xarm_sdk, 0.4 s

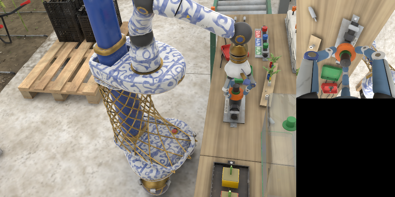R 529 -37 98, 0 0 -100, -98 -22 0, 55, tips 0 -35 147, 31 18 147, -31 18 147. Base. Camera 841 -833 886, -51 52 -68, 80 59 -15
arm.set_servo_cartesian([529.4, -36.6, 97.9, 179.9, -0.1, -77.5])
arm.set_gripper_position(329)
arm.move_thumb(0.0, -34.9, 146.7)
arm.move_index(30.7, 17.8, 146.6)
arm.move_middle(-31.3, 17.7, 146.6)
base.move(0.0, 0.0, 0.0)

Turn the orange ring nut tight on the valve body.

arm.set_servo_cartesian([529.5, -36.6, 90.7, 179.9, -0.1, -73.0])
arm.set_gripper_position(218)
arm.move_thumb(0.0, -9.1, 136.0)
arm.move_index(-0.4, -0.1, 130.7)
arm.move_middle(0.4, 0.0, 130.8)
base.move(0.2, -0.1, 0.0)
